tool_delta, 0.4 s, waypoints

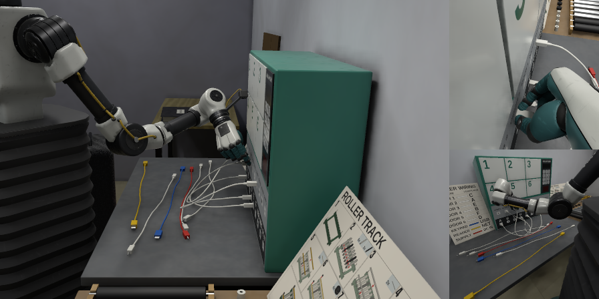R 82 422 1314, 55 83 6, -4 10 -99, 0, tips 13 38 123, 16 59 125, 7 45 63, -11 43 56, -22 41 51. Base. Camera 1386, 1 28 96, 100 -2 0

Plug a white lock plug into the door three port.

R498502501500501483501t504520492i504478490m500500501r500500500l500500500 B500500500
